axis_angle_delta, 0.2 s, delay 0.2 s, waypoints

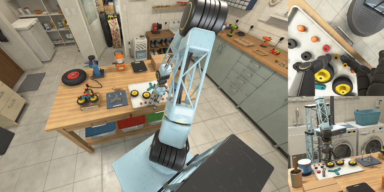R 466 -322 907, -1 0 -100, -35 94 0, 26, tips 0 -26 175, 30 124 157, 0 23 178, -30 122 159. Camera 4 159 1711, 54 -36 -76, -56 -83 0

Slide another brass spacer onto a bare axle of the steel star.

position: 0.0 0.0 0.0; rotation: 0.21 -0.44 -0.87 0.7; gripper: 1.8; thumb: 0.0 0.4 0.1; middle: 0.0 -0.4 0.1; ring: 0.0 0.2 -0.2
